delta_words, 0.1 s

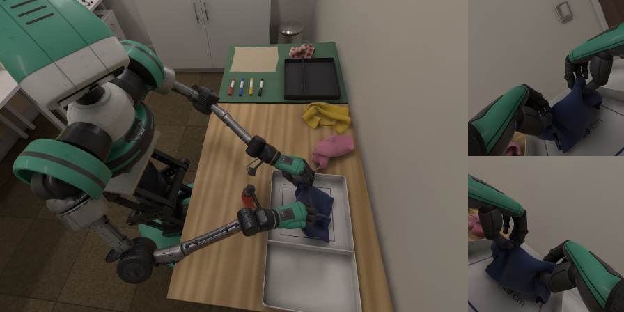R 155 771 284, 50 85 17, 85 -52 11, 4, tips 17 42 122, 21 60 125, 4 62 125, -13 57 122, -27 59 109. L 168 772 383, 43 83 -35, -79 53 30, 0, tips 17 -44 121, 21 -60 124, 4 -59 124, -12 -65 121, -28 -58 109. Base. Camera 876, -8 82 57, 99 10 0

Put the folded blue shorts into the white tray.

R left 2 down 2 tipleft 1 close 4t500511495i499490497m500497498r500500500l500500500 L left 2 down 1 tipaway 0 close 1t500491496i499507498m500503499l500500500
